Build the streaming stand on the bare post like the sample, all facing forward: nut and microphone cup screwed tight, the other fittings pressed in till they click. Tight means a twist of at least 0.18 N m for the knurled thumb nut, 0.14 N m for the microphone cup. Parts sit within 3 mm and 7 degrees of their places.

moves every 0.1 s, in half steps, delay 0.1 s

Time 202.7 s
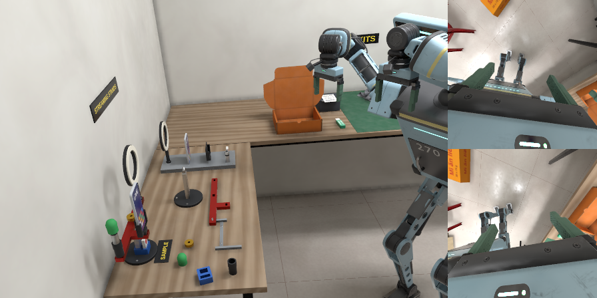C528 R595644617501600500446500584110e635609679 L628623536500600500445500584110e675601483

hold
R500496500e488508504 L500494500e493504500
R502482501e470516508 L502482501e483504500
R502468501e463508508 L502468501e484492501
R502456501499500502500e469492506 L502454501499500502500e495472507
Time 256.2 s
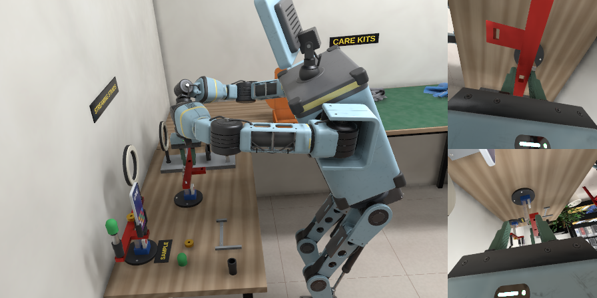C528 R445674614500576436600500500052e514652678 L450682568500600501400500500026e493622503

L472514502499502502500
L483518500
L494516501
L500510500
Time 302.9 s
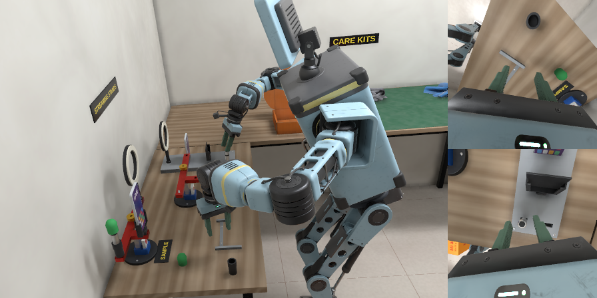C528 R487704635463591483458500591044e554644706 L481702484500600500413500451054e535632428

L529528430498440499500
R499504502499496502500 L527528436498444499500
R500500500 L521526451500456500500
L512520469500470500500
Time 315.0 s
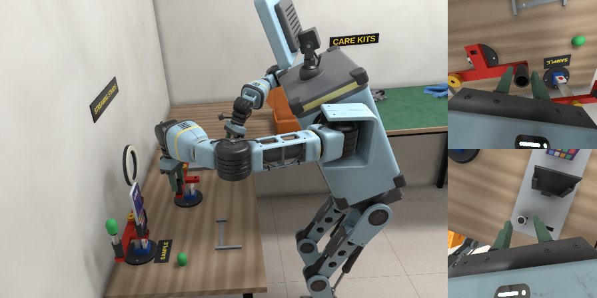C528 R488706635461589477450500587044e556644707 L444683530500600499481499402037e497626474

L500500500500396500500
L500500500500394500500
L500500500498394499500
L500500500498396499500
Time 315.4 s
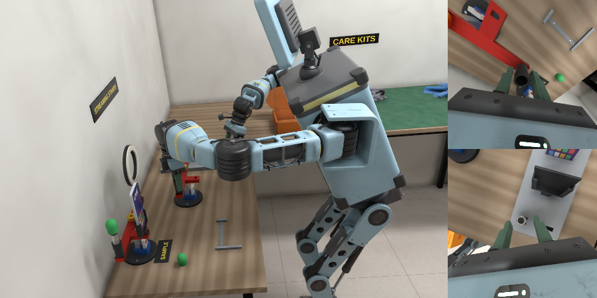C528 R488706635461589477450500587044e556644707 L444683530501600499556498417037e497626475

L500500500499396502500
L500500500499394502500e500490500
L500500500500394500500
L499498502500394500500
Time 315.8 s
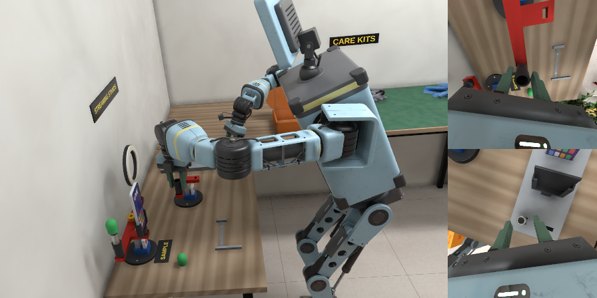C528 R488706635461589477450500587044e556644707 L444682530501600499598499482037e497625475

L500500500500402500500
L500500500500440500500
L501502498500478500500
L500500500
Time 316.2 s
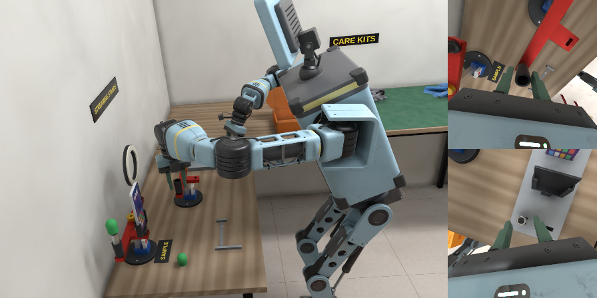C528 R488706635461589477450500587044e556644707 L444682530501600499596500529037e497625474

L500500500500500500463
hold
hold
hold
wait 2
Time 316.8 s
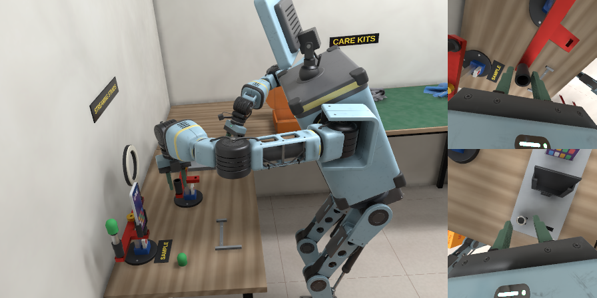C528 R488706635461589477450500587044e556644707 L444682530501600499596499529028e497625474

hold
hold
L500500500500508500500
L500500500500544500500
L500500500500584500500
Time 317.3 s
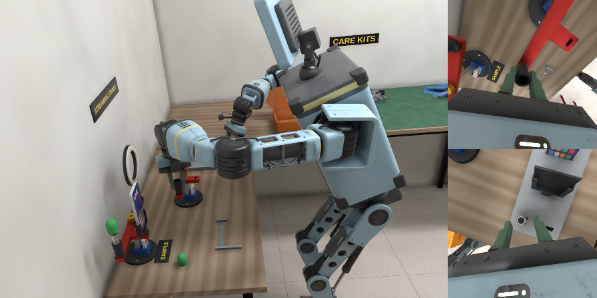C528 R488706635461589477450500587044e556644707 L444682530501600499597499523027e497625474

L500500500500602500500
L500500500500604500500
L500500500500604500500
L500500500501606498500
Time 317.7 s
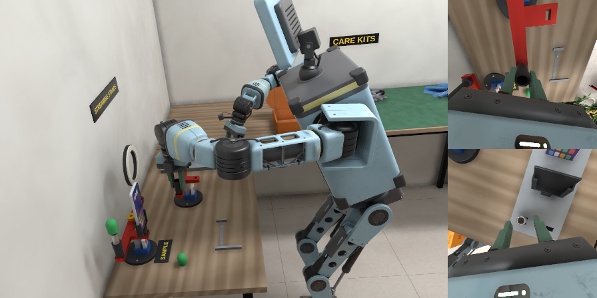C528 R488706635461589477450500587044e556644707 L444682530500600499587499450027e497626474

L500500500501606498500e499498502
L501500498501606498500
L501500498500606500500
L501500498500604500500
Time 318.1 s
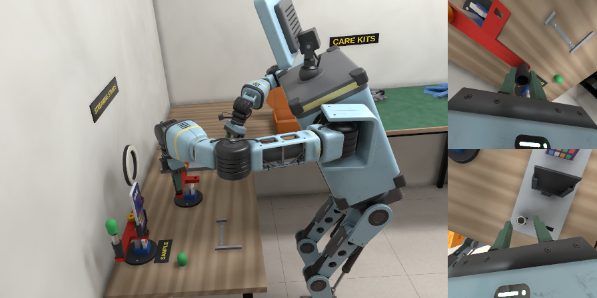C528 R488706635461589477450500587044e556644707 L444682530500600499525499403027e497626474

L501500498499604497500
L501500498499606497500
L501500498501606498500
L502500497500606500500e502496497
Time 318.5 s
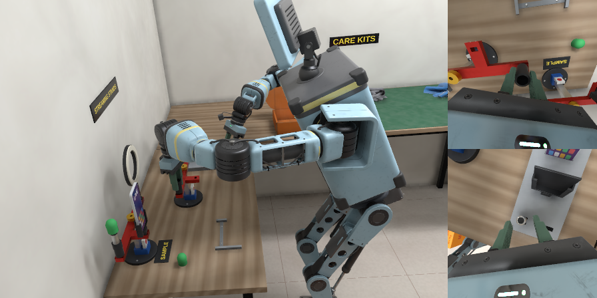C528 R488706635461589477450500587044e556644707 L444683530500600498448499414027e497627475

L502500497500604500500
L501500496501604498500
L501500496501606498500
L501500496501604498500
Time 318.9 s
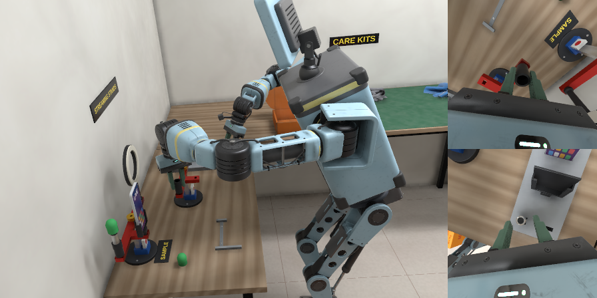C528 R488706635461589477450500587044e556644707 L444683530500600499405499467027e497627474

L501500496501604498500
L501500496501606498500
L499500497499606497500
L499500497498604499500
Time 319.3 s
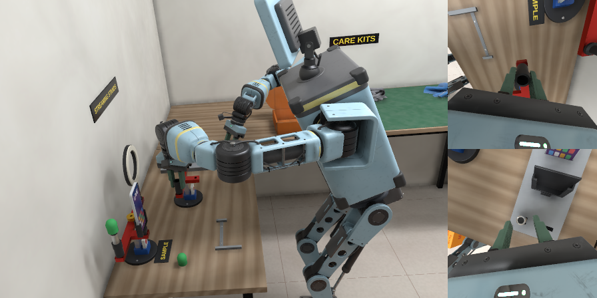C528 R488706635461589477450500587044e556644707 L444683530500600499415500553027e497628474

L498500496500604500500e500494500
L498500496501606498500
L498500496500606500500
L498500496500604500500
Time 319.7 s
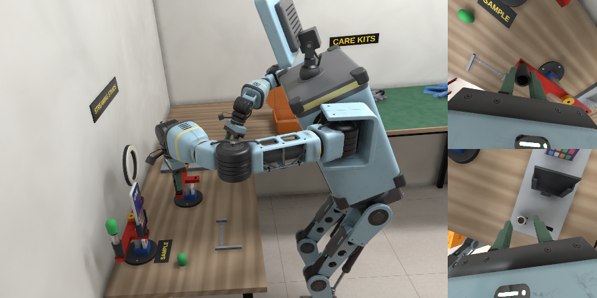C528 R488706635460589477450500587044e556643707 L444683530500600500479500598027e497628474

L498498499500606500500
L498498499500598500500
L498498499500562500500
hold
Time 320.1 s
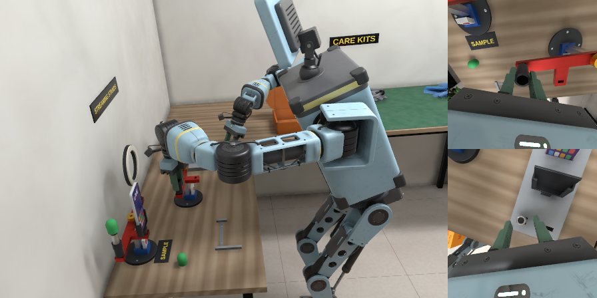C528 R488706635461589477450500587044e556644707 L444683530500600499549501587027e497628474

hold
hold
L498500499500500500510
hold
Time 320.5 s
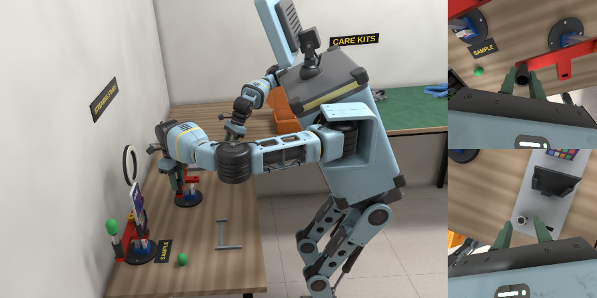C528 R488706635461589477450500587044e556643707 L444683530500600499553501585028e497628474

hold
hold
L500502500500476500500
L500500500500434500500
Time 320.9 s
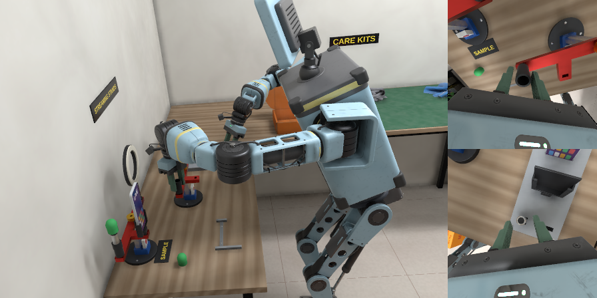C528 R488706635461589477450500587044e556643707 L444683530500600499547501588037e497628474

L500500500500404500500
L500500500500396500500
L500502500500394500500e499494502
L500500500500394500500
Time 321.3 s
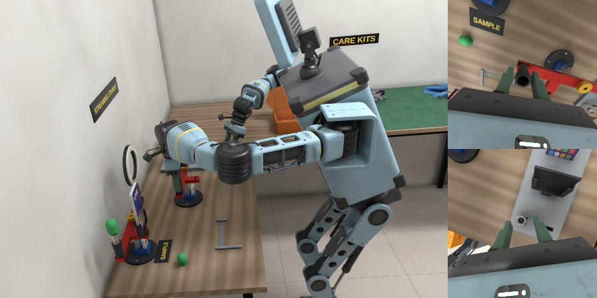C528 R488706635461589477450500587044e556643707 L444683530500600499474501596037e497628474

L500498500500396500500
L502500501500396500500
L500500500500394500500
L500500500500394500500
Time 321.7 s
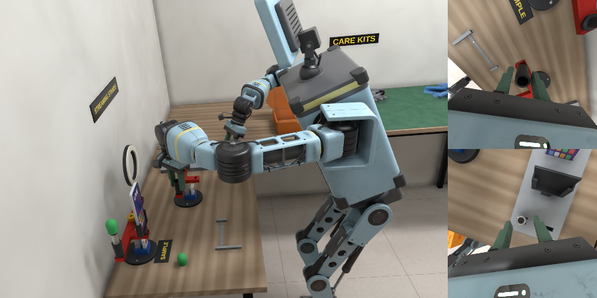C528 R488706635461589477450500587044e556643707 L444683530500600499413500549037e497628474

L500500500497394501500
L500500500497394501500
L500500500499394502500e500492500
L500500500502396501500
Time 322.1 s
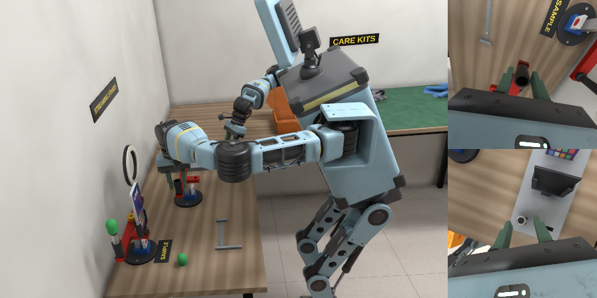C528 R488706635461589477450500587044e556643707 L444683530500600498402500482037e497628475

L500500500500396500500
L500500500500394500500
L500500500499394502500
L500500500499396502500
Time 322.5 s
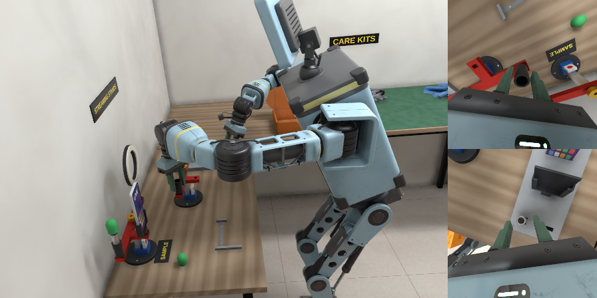C528 R488706635461589477450500587044e556644707 L444683530500600499453499412037e497627474

L500500500500396500500
L500500500500394500500
L500500500498394499500e501492503
L500500500498394499500
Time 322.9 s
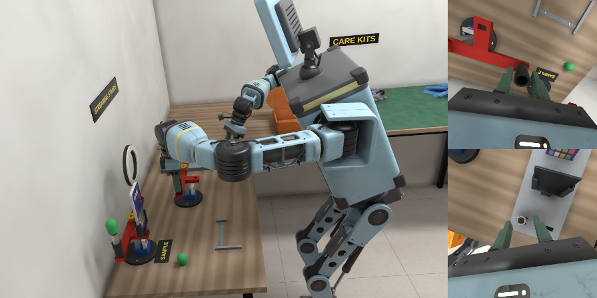C528 R488706635461589477450500587044e556643707 L444683530501600499529498404037e497626475

L500498500499394502500
L502502501499396502500
L500500500499396502500
L500500500500394500500
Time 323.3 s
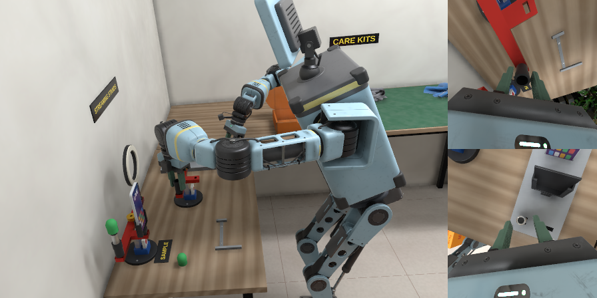C528 R488706635461589477450500587044e556643707 L444683530500600498589499454037e497626475

L500500500500394500500
L500500500500394500500
L500500500500418500500e500492500
L500500500500460500500
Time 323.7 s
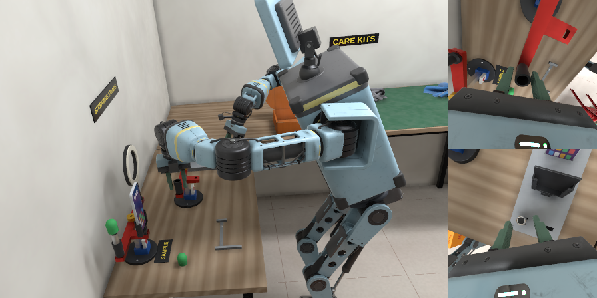C528 R488706635461589477450500587044e556643707 L444683530501600499598499520037e497626475

hold
hold
L500500500500502500463
hold
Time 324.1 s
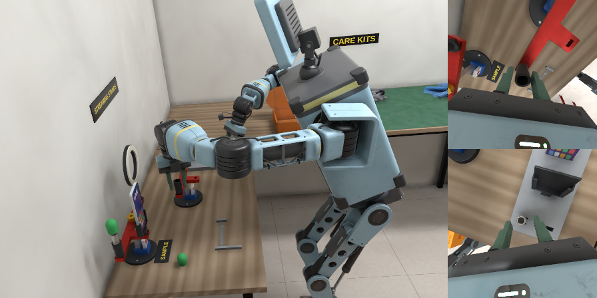C528 R488706635461589477450500587044e556644707 L444683530501600499596500529033e497625475

hold
hold
L498500499500524500500
L498500499500566500500
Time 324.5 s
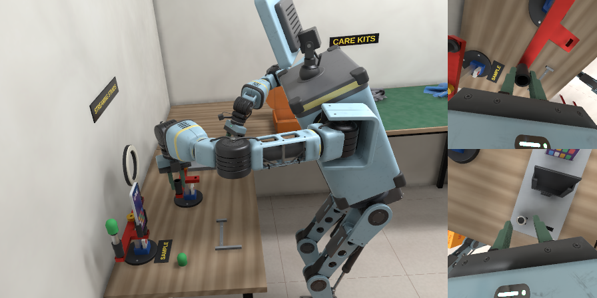C528 R488706635461589477450500587044e556644707 L444683530501600499596499527027e497625475

L500500500500594500500
L500500500500602500500
L500500500501606498500
L500500500501606498500
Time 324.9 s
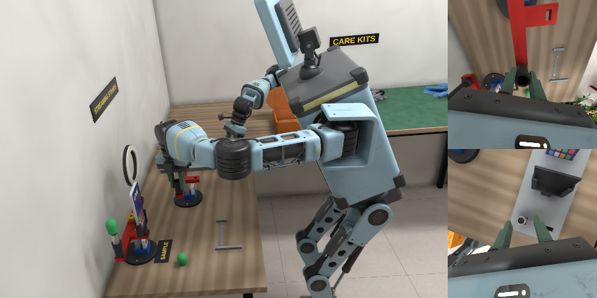C528 R488706635461589477450500587044e556644707 L444683530500600499587499450027e497626475

L501500498501606498500
L501500498501604498500
L501500498500604500500
L501500498500606500500e500496500
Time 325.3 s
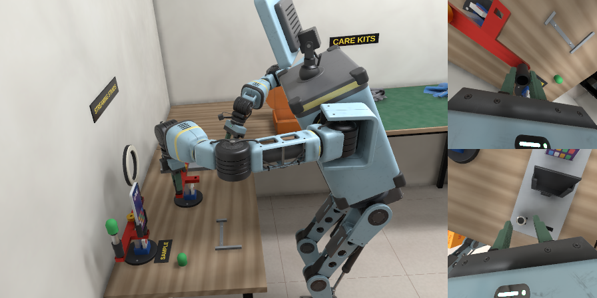C528 R488706635461589477450500587044e556644707 L444683530500600499525499403027e497627474

L501500498499606497500
L501500498499606497500
L501500498500606500500
L501500498500606500500
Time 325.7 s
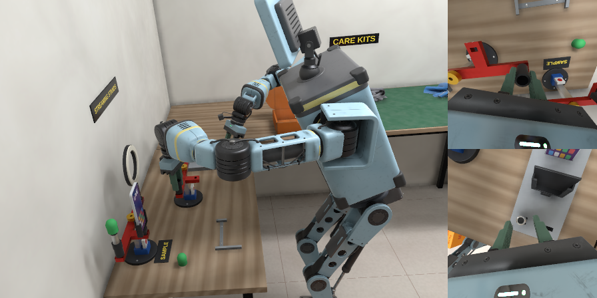C528 R488706635461589477450500587044e556643707 L444683530500600499448499414027e497627475

L501500498500604500500
L499500497500604500500
L499500497501606498500
L499500497501606498500
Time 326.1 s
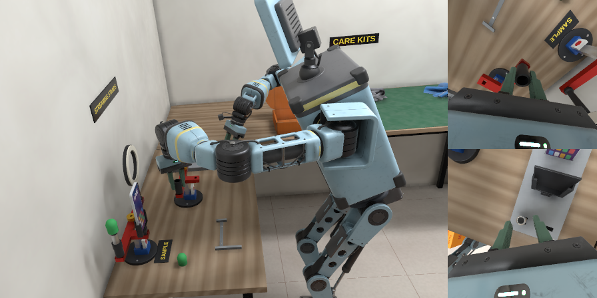C528 R488706635461589477450500587044e556643707 L444683530500600499403499477027e497628474

L499500497500604500500
L499500497500604500500e499494497
L499500497500606500500
L499498497500606500500
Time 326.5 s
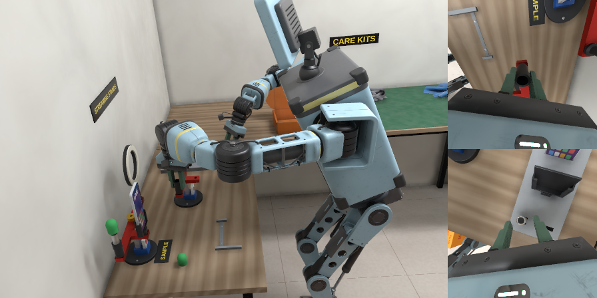C528 R488706635461589477450500587044e556644707 L444683530499600499415500553026e497627474

L499498497499604497500
L499498497501604498500
L499498497501606498500
L499498497500606500500
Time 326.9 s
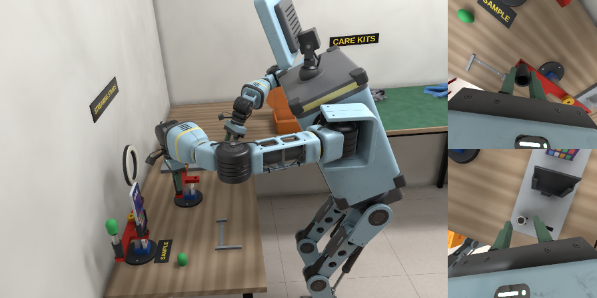C528 R488706635461589477450500587044e556644707 L444683530500600500478500598026e497628474

L499498497500606500500
L499498497500606500500
L498498499500580500500e501494503
L498498499498538499500
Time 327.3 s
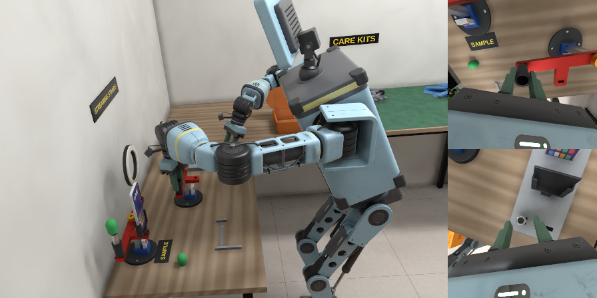C528 R488706635461589477450500587044e556644707 L444683530500600499549501587026e497628474

L498498499500510500500
hold
hold
L498498499500500500510
